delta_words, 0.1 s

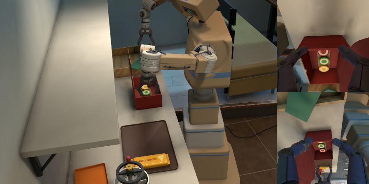R -38 1009 1979, -2 94 -35, 100 0 -6, 42, tips 0 -30 146, 0 29 146. L -41 1090 1562, -2 99 15, -99 0 -11, 70, tips 0 44 146, 0 -43 147. Base. Camera 2049, -5 57 82, 100 9 0

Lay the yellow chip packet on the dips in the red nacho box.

R right 0 tipaway 0 open 1t500500501i500500500 L right 7 down 3 near 67 ccw 2 tipright 1 open 3t500503500i500497500 B500500500
